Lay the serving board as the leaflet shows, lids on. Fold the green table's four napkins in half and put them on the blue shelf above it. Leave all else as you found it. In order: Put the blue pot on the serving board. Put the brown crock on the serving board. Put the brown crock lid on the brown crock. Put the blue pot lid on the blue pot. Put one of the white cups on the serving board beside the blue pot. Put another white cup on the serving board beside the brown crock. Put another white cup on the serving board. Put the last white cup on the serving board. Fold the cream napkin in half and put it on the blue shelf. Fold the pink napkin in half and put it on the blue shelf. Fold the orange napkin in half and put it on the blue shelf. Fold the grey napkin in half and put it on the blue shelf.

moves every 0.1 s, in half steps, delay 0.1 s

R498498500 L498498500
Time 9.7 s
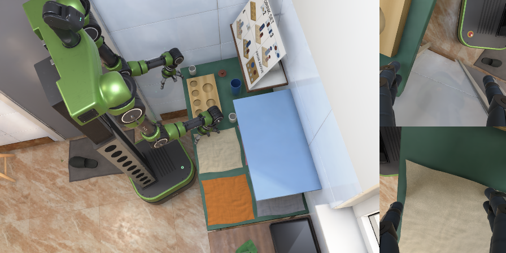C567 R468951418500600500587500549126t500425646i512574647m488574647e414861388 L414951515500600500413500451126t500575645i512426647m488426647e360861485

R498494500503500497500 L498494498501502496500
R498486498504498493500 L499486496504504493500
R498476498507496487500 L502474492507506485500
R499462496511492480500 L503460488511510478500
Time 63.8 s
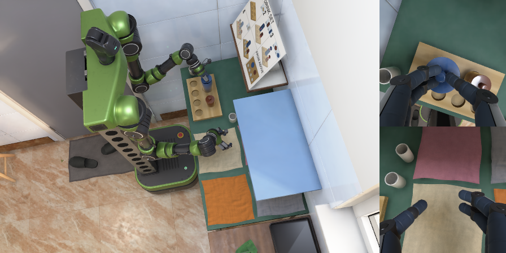C567 R497922402550585517531500405050t500466645i512533647m488533647e395908387 L470924503526596512541500409007t500512645i512489646m488487646e373907491

L498500500
Lm500509496
L498500498502500500500
L501500494510500502500
L502500492519500506500
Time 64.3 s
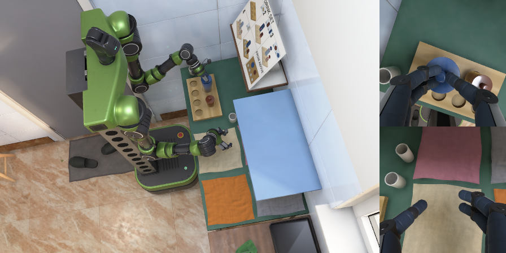C567 R497922402550585517531500405050t500466645i512533647m488533647e395908387 L470924503526596512541500409007t500512645i512489646m488488646e373907491

L502502492
L499504494
L498506498506500501500
L498508500
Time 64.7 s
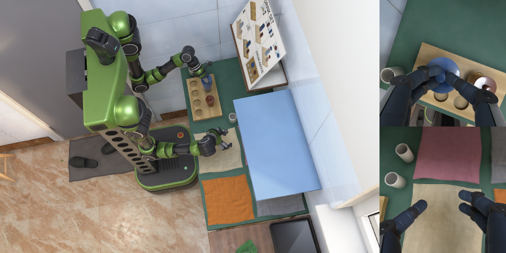C567 R497922402550585517531500405050t500466645i512533647m488533647e395908387 L471925503524595520541509409007t500512645i512489646m488488646e374907493

L498508500
L498508500
L498508500
L498508500
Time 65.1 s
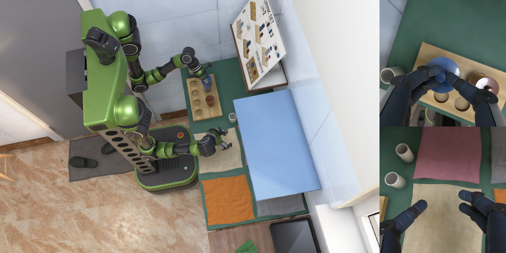C567 R497922402550585517531500405050t500466645i512533647m488533647e395908387 L471926502523595521541510409007t500512645i512489646m488488646e373907493

hold
L498498500
hold
hold
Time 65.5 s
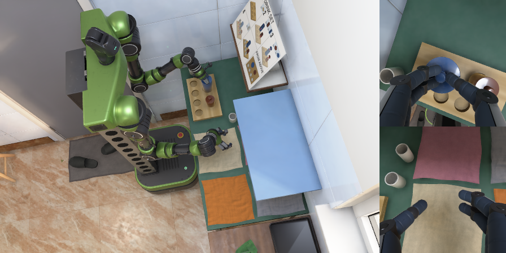C567 R497922402551585517531500405050t500466645i512533647m488533647e395908387 L471926502524595521541510409007t500512645i512489646m488488646e373907493

hold
Lt500493498i500508497
hold
Lm500508497
L498500502t500496499i500504499m500504499
L498498502t500500499i500499500m500499500
Lt500501500i500498500m500498500
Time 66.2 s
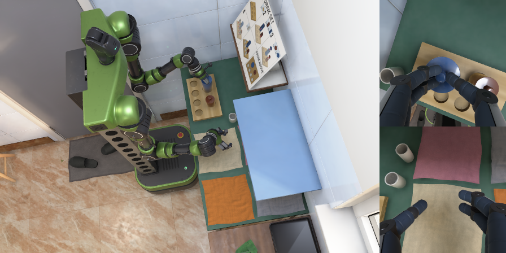C567 R497922402550585517531500405050t500466645i512533647m488533647e395908387 L471926502523595521541510409007t500513645i512489646m488488646e373907493

Lt500503500i500497500m500497500
Lt500504500i500496500m500497500
Lt500510500i500490500m500491500
Lt500509500i500489500m500491500
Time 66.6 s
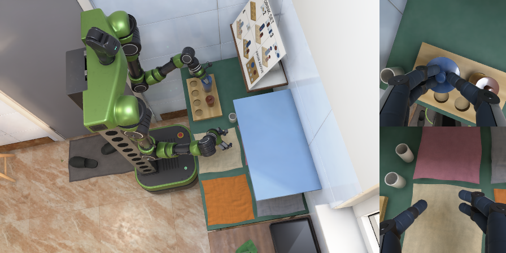C567 R497922402550585517531500405050t500466645i512533647m488533647e395908387 L471926502523595521541510409013t500515645i512486646m488484646e373907493

Lt500507500i500492500m500494500
Rt500499500 Lt500501500i500498500m500499500
R499500506 L498488500t500503500i500497500m500497500
R499504514500500498500i500501500m500501500 L498474500t500502500i500499500m500499500
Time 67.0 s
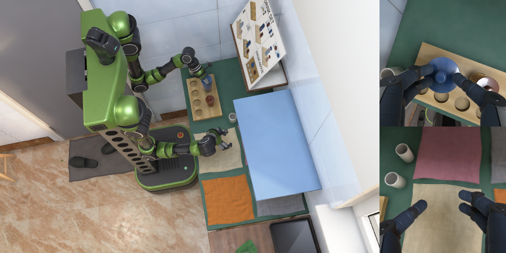C567 R497922402550585517531500405050t500466645i512533647m488533647e395908387 L471926502523595521541510409030t500524645i512477646m488477646e373907493

R498508526501502496500t500499500 L505458503501500496500t500506500i500494500m500494500
R499512541501502494500 L518450510500498492500t500502500i500499500m500499500
R498516553502502492500t500498500i500502500m500502500 L544458524500494484500t500506500i500493500m500493500
R500518564502502490500t500499500i500501500m500501500 L569474540499492475500t500501500i500499500m500499500
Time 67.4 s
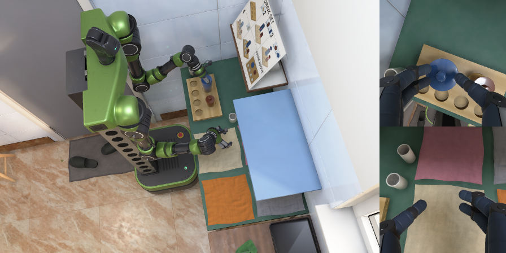C567 R497924405552584516530500405051t500465645i512534647m488534647e393908387 L472921503525595521541509409038t500528645i512473646m488473646e376908493

R501522570502504490500t500498500i500502500m500502500 L591492553501490467500t500507500i500493500m500493500
R500522572504504491500i500501500m500501500 L602506559504486464500t500502500i500499500m500499500
R500522572505504489500t500497500i500503500m500503500 L607518561508484465500t500506500i500494500m500494500
R499522571505502489500t500499500i500501500m500501500 L607530561511480468500t500501500i500499500m500499500
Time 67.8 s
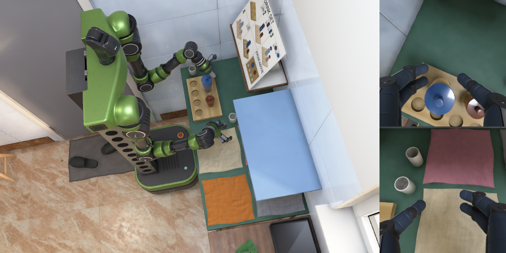C567 R497927415556582516528499404055t500464645i512535647m488535647e389907385 L484919510537590523547503412047t500533645i512469646m488469646e382908494

R500522572503502488500t500497500i500503500m500503500 L605540560515478470500t500506500i500494500m500494500
R500522574503502488500t500499500i500501500m500501500 L604548558516476473500t500501500i500499500m500499500
R500524572504502491500t500497500i500503500m500503500 L604552558518476473500t500505500i500494500m500494500
R500526572504502491500 L606554558518476475500t500501500i500499500m500499500
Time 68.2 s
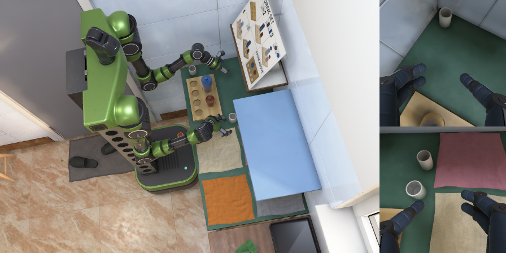C567 R498930426560578516527499404059t500461645i512537647m488537647e387907382 L501924519547582533557501418055t500537645i512465646m488465646e387908495

R501530568504502493500 L605552560515480477500t500504500i500495500m500495500
R502536566 L605552562512484482500
R503542558501502496500 L605548564509490488500
R505548552 L604548566
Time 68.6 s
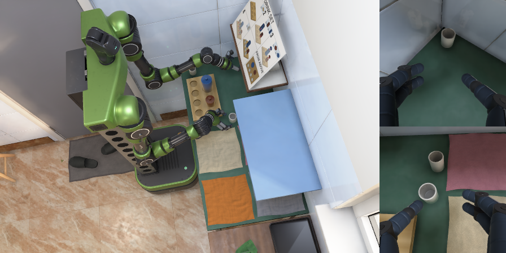C567 R498935437564575517525500403063t500459645i512539647m488539647e388907380 L517932529551573545566500425062t500540645i512461646m488461646e395908497

R512552546 L602548568
R518554539 L600552567
R526552530 L590556563
R530550521 L577560560
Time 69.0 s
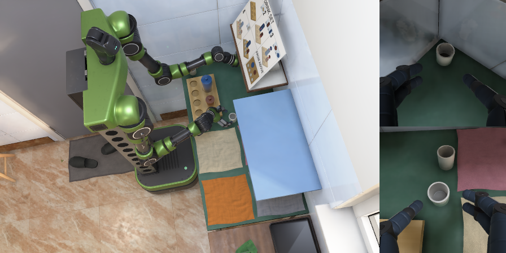C567 R500943444564575516525500403063t500459645i512539647m488539647e391907380 L533940539552571548567500426064t500541645i512460646m488460646e409905502

R530542515 L561558550
R525534508 L544550541
R520522504 L529534527
hold
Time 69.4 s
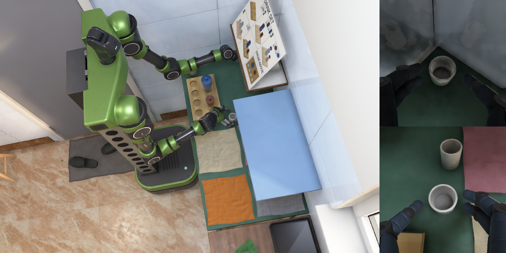C567 R505950447565575516525500403063t500459645i512539647m488539647e396908382 L545949548552571548567500426064t500541645i512460646m488460646e422900507

L505508505
hold
L498500500
hold
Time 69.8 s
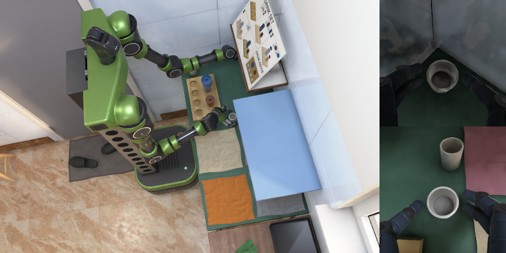C567 R506951448565575516525500403063t500459645i512539647m488539647e397908383 L547951550552571548567500426064t500541645i512460646m488460646e424899508

hold
hold
hold
L498496498
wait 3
R498500502502500498500t500504500i500497500m500497500 Lt500496500i500504500m500504500
L498500500i500503500m500503500
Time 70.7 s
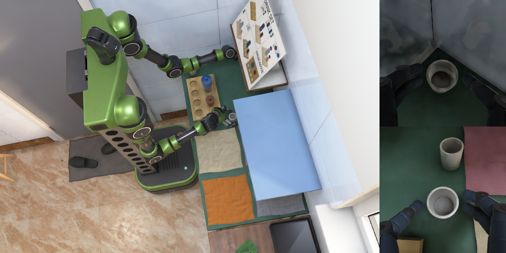C567 R506951448565575516525500403063t500459645i512539647m488539647e397908383 L547951550552571548567500426064t500541645i512460646m488460646e424899508

Ri500497500m500497500 Lt500497500i500503500m500503500
Rt500509500i500490500m500490500 Lt500491500i500510500m500510500
Rt500512500i500488500m500488500 Lt500488500i500512500m500512500
Rt500505500i500496500m500496500 Lt500489500i500512500m500512500
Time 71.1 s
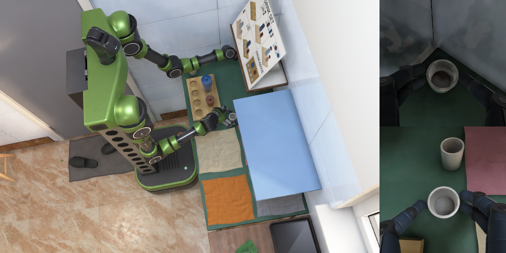C567 R506952448565574517525501403049t500466645i512533647m488533647e397908383 L547952550552571548567500426050t500534645i512467647m488467647e424899508

Rt500506499i500496499m500496499 Lt500494499i500504499m500504499
Rt500510497i500493498m500493498 Lt500490497i500507498m500507498
Rt500514496i500489497m500489497 Lt500485495i500510497m500510497
Li500511497
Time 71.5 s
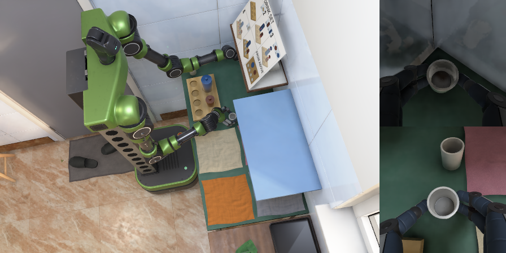C567 R506952448565574517525500403040t500472645i512529646m488529646e397908383 L547952550552571548567500426040t500528645i512471646m488472646e424899508

Rt500513496i500487497m500488497 Lt500485496i500513497m500512497
Rt500513497 Lt500486496
hold
hold
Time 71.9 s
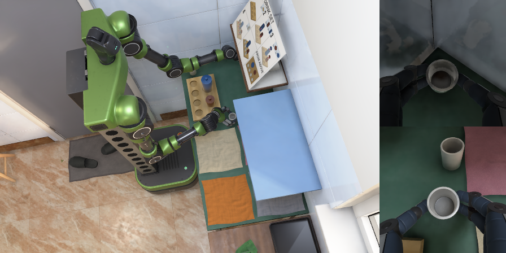C567 R506952448565574517525500403039t500472644i512528646m488528646e397908383 L547952550552571548567500426039t500527645i512471646m488472646e424899508

L495484497
L489468493
L474452488
L457442480
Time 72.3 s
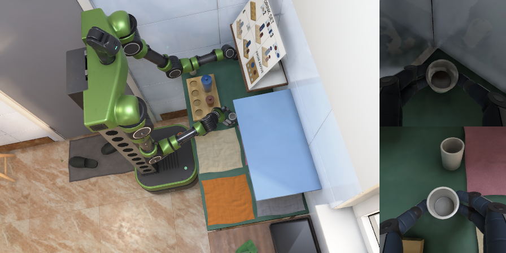C567 R506952448565574517525500403039t500472645i512528646m488528646e397908383 L546949550553571548567500426039t500527645i512471646m488472646e424899508

L435438471
L416440463
L403444458500498502500
L397448457
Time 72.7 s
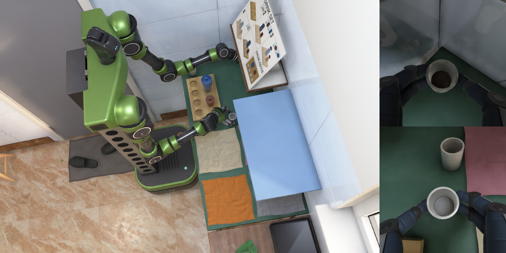C567 R506952448565574517525500403039t500472645i512528646m488528646e397908383 L536941545553571547567500426039t500527645i512471646m488472646e415903505

L395450456
L395450456
L393450456
L393452458
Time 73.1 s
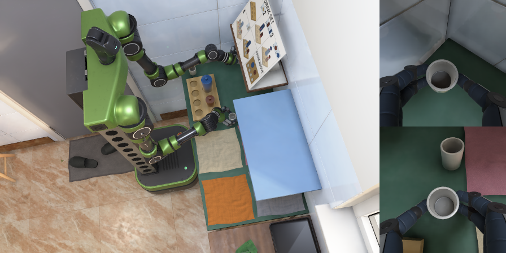C567 R506952448565574517525500403039t500472645i512528646m488528646e397908383 L521933538552571548568500426039t500527645i512471646m488472646e400907500

L391458457500498500500
L388462459500496500500
L386466458500494500500
L386466458500494500500
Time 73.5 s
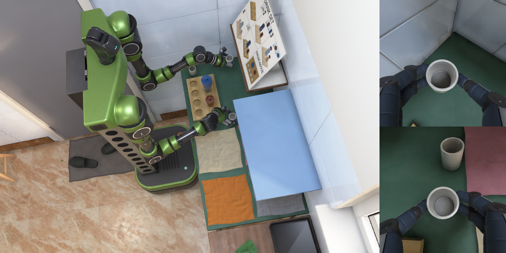C567 R506952448565574517525500403039t500472645i512528646m488528646e397908383 L504927532551571548569500427039t500527645i512471646m488472646e385908495

L386468460502494500500
L386472460500494500500
L383478462500494500500
L383486462500494500500
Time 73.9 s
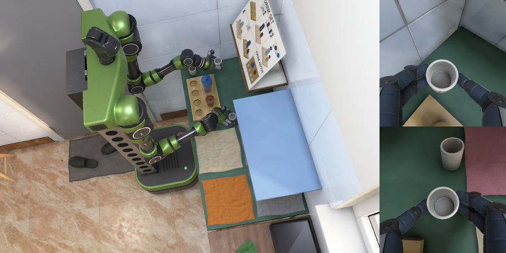C567 R506952448565574517525501403039t500472645i512528646m488528646e397908383 L487922526550571550571500429039t500527645i512471646m488472646e368906490

L381494463
L381500463500496500500
L383504466
L387508463
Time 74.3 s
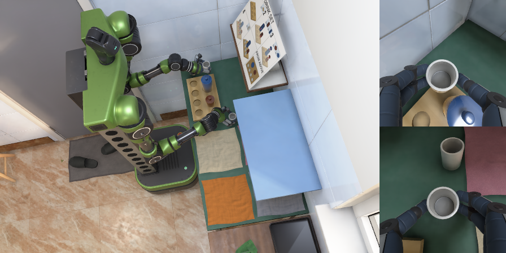C567 R506952448565574517525501403039t500472645i512528646m488528646e397908383 L469921520549571551572500431039t500527645i512471646m488472646e349900487

L400518459500506500500
L416530453500516500500
L434544444500526500500
L448552439500534500500
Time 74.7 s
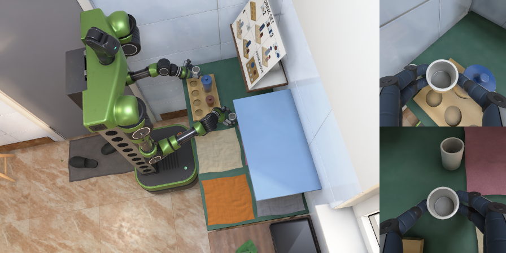C567 R506952448565574517525501403039t500472645i512528646m488528646e397908383 L454924513550571549570500428039t500527645i512471646m488472646e330890487

L461556436500540500500
L469558436500542500500
L481552436500542500500
L493548437500542502500
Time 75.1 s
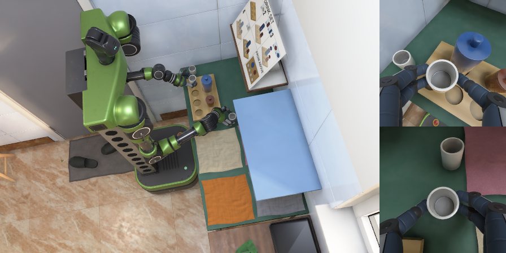C567 R506952448565574517525500403039t500472645i512528646m488528646e397908383 L448933504559571538554500416039t500527645i512471646m488472646e321883487

L506546446500538502500
L512546456500530502500
L513546470500520502500
L510546482
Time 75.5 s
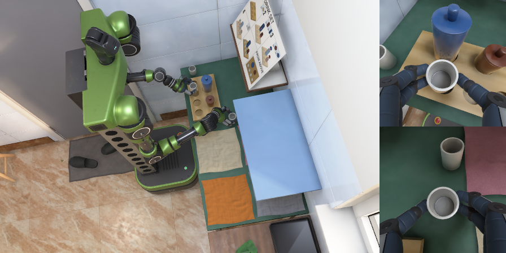C567 R506952448565574517525500403039t500472645i512528646m488528646e397908383 L449940495565572526537501407039t500527645i512471646m488472646e322883488

L506532491
L503518497
hold
hold
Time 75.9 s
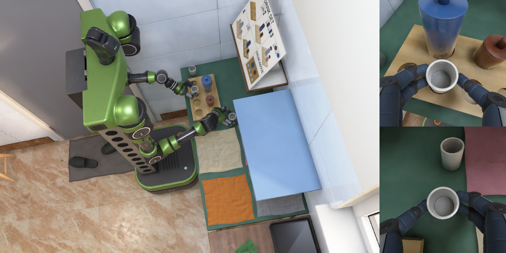C567 R506952448565574517525500403039t500472645i512528646m488528646e397908383 L450945494565572524534501406039t500527645i512471646m488472646e324885489

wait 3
L500500500
hold
hold
L500504500
L498508502502500500500
L497512503504500501500
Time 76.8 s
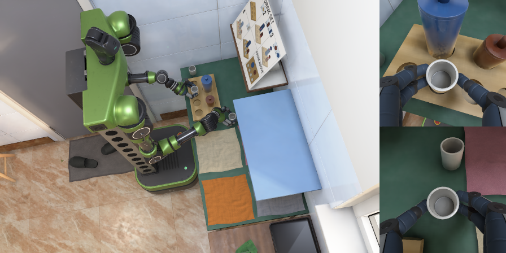C567 R506952448565574517525500403039t500472645i512528646m488528646e397908383 L450946494565572524534501406039t500527645i512471646m488472646e324886489

L497512503
L498512502
L498512500
L498512500
